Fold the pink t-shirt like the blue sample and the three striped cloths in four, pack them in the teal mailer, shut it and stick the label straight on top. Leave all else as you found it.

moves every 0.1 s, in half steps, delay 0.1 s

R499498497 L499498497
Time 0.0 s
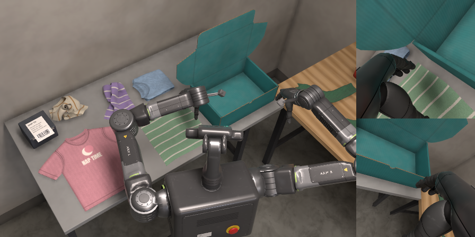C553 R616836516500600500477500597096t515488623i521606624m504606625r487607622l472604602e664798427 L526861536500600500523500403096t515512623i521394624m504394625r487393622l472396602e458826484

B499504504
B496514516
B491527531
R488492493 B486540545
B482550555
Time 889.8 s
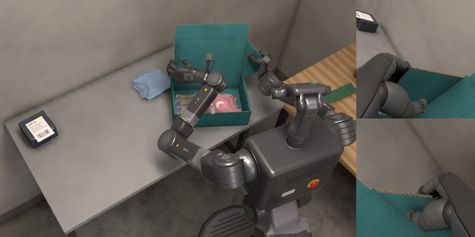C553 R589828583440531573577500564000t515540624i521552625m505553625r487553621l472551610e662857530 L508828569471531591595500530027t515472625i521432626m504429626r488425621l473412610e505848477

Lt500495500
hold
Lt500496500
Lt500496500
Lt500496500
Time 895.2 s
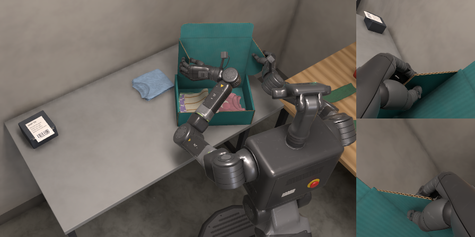C553 R593828584440531574577500564000t515541624i519553625m504553625r487553621l472551609e667857529 L520828574459524588591500542000t516450621i520437625m504436624r488435620l473412609e521850486

Ri500481491
L508498501
L504498500
Ri498484493 Lt502484492i500515494r500501500
hold
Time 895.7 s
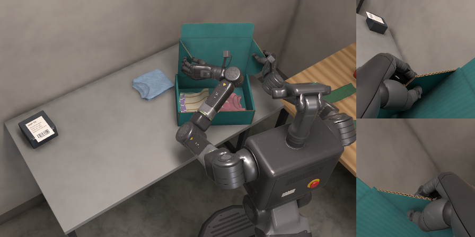C553 R593828584440531574577500563000t515540624i524553625m505553625r488552621l471550609e667857529 L521828575458524587590500544000t516450621i520437625m504436624r488436620l473412609e523849487

Ri496485494
Ri495487494l500499500
Ri496485493l501499500
Ri499482491l502499499 L499498497500502500500
L497498497498504499500
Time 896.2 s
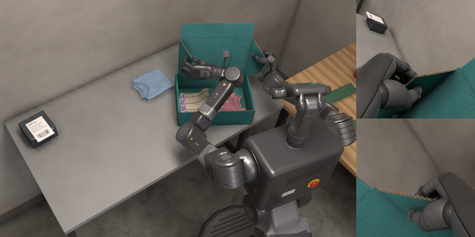C553 R593828584440531574577500563000t514541624i520553625m504553625r488552621l471550610e667857529 L521828575458524587590500543000t516450621i520437625m504436624r488436620l473412609e523849487

L495498496498508499500
Rt502525488i502480490 L491498494498510499500
L488498493498514499500
L486498492498516499500
Ri500483492l499499500 L484498491496516498500
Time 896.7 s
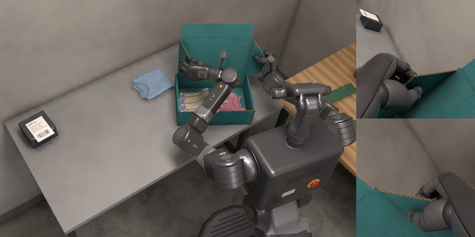C553 R593828584440531574577500564000t514540624i521553625m505553625r488552621l473550609e667857529 L519828574466526590594500535000t516450621i520437624m504436624r488436620l473412609e518851484

L484498491496516498500e466502477
Ri500482491 L484498491496516498500
Ri503480490 L486496492496516498500
L486496492496516498500
Ri499483492 L486498492498514499500
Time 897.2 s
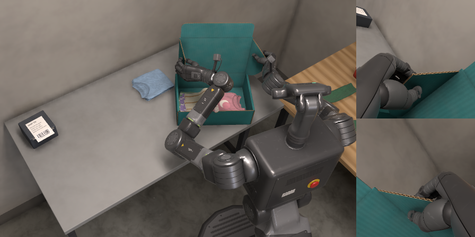C553 R593828584440531574577500564000t514540624i520552625m505553625r488552621l472550609e667857529 L516828573478530593597500523000t516450621i520437624m504436625r488435621l473412609e511851479

L490498492498512499500
L492496493498508499500
L495496496498506499500
L497498497
hold
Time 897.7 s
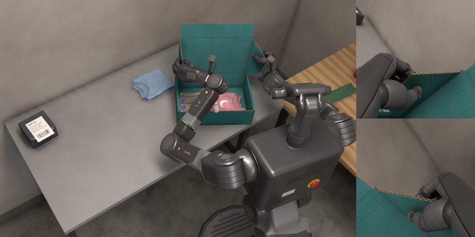C553 R593827584440531574577500564000t514540624i519553625m505553625r488552621l472550609e667857529 L514828572485531594599500516000t516449621i520437624m504436625r488435621l473412609e507852476

hold
Lt501492496i500507498m500502499
Lt500501500i500501500m500501500r500501500l500499500
Li500499500m500499500r500499500
Lt500501500i500498500m500498500r500498500l500498499
Rt503525488r500498499 Lt500502500i500498500m500497500r500497500l500498499
Lt500503500i500498500m500497500r500497500l500497499
Lt500516502i500491500m500492500r500491500l500494498
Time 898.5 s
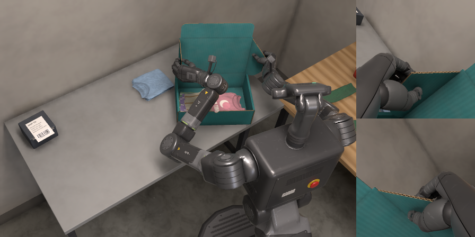C553 R593828584440531574577500564000t514540624i520553625m505553625r487552621l472550609e667857529 L514828572485531594599500516005t516453621i520433625m504432625r488432621l473409608e507852476

Lt499525503i500483500m500487500r500486501l499489495
Lt499526502i501481500m500486500r500486501l499490495
Lt500517501i501491500
Lt500509500i501500500l500497498
Li500505500m500501500r499498500l500499499
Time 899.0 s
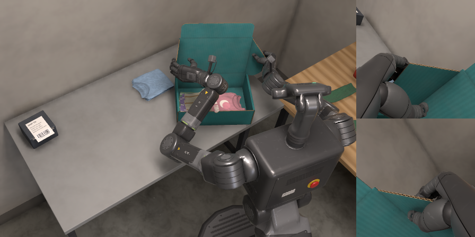C553 R593828584440531573577500564000t514540624i520553625m505553625r487552621l472550609e667857529 L514828572485531594599500516051t515482624i521416625m504416625r488415622l473400605e507852476

Lt500502500i500505500m500503500
Lm500504500r500500499l499499500
Li500503500m500504500r500502500l499500500
Lr500503500l499501501
Li500500501r500504500l500503501
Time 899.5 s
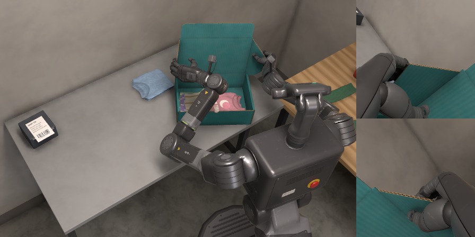C553 R593828584440531574577500564000t514540624i520553625m505553625r487552621l472550609e667857529 L514828572485531594599500516048t515484624i521421625m504420625r487417622l472402606e507852476

Li500499500m500502500r500504500l500503501
L499496497t500498500i500504500m500500501r500504500
L495494496500502500500t500495500m500501500r500507500l500503501
L490488494498504499500t501485498i500509499m500504499r500502500l500507501
L482482491496508498500t502475494i499513498m500508498r500504499l500512501
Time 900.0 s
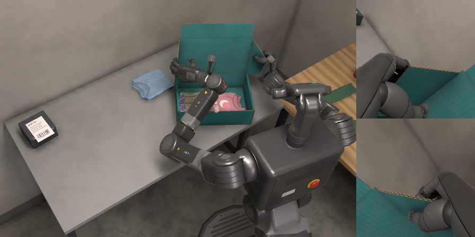C553 R593828584440531573577500564000t514540624i520553625m505553625r487552621l472550609e667857529 L513827572487532594599500514033t516474623i521427625m504423625r487423622l473415610e506852475

L474476489494512500500t502478494i499512498m500509499r500504499l499509499
L469470487492516499500t499513502i500495501m500500501r500501500l499505499e460478482
L468464489489518500500i501489502l499500499
L469458492489522500500l500500499
L474454496487526501500i500498500l500501500
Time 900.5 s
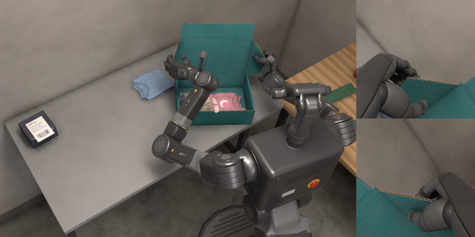C553 R593828584440531573577500564000t514540624i520553625m505553625r487552621l472550609e667857529 L507820570499538592600500501040t515480624i521424626m504425625r487424621l472422609e498847472

L477450497484528502500t500502500
L479446498483530504500
L481444499483532506500e464446494
L482442501483536506500
L484444502482536508500
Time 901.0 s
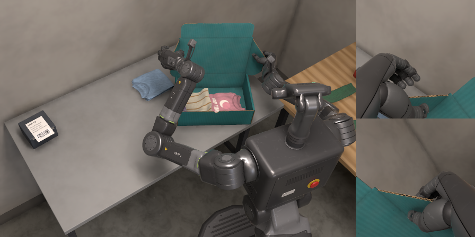C553 R593828584440531574577500564000t514540624i520553625m505553625r487552621l472550609e667857529 L502807570523553582596502472042t515482624i521425625m504425625r487424621l472423610e489835470

L486448503482536508500
L487456505483536510500
L488464508485536511500
L489472511485534511500
L491476511485532511500
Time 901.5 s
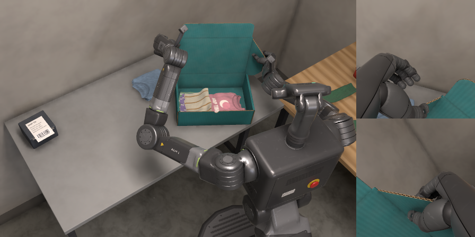C553 R593828584440531574577500564000t514540624i520553625m505553625r487552621l472550609e667857529 L500800571538565566585504447042t515482624i521425625m504425625r487424621l472423610e486824471

Rt504525489l499500500 L493480517484534513500
L494484519486534514500
L497484523488534514500
L499484523489532515500
L500484526489532517500
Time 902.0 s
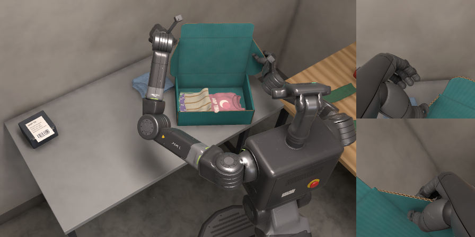C553 R593828584440531574577500563000t514540624i520553625m505553625r487552621l471550609e667857529 L499796576546576545566504425042t515482624i521425625m504425625r487424621l472423610e488814477

L503486525489532517500
L507488525491532518500
L510492523491532516500
L512492522493532517500
L520494521493530517500
